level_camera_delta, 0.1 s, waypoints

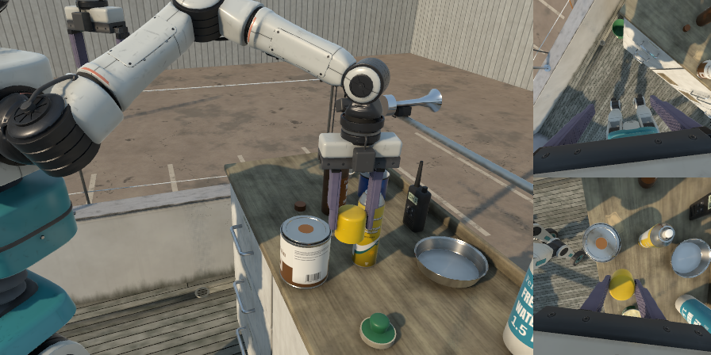R 153 417 609, 0 100 -1, 100 0 3, 54. L -369 243 918, 0 100 0, 88 0 -47, 128. Camera 609, 0 47 88, 100 0 0

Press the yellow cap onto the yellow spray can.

R510450530501501501497 L500500500
